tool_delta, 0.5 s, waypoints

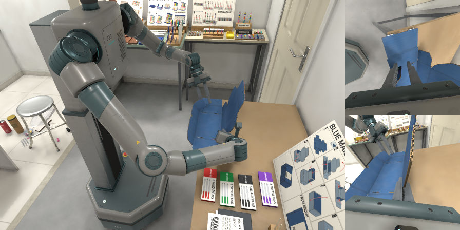R 230 768 786, 2 48 88, 93 31 -18, 2. L 171 769 1041, 30 82 -48, 89 -42 -17, 32. Base. Camera 1590, -2 64 77, 100 4 0

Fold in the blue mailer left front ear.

R499499501500500499498 L441512515507475496499 B500499500
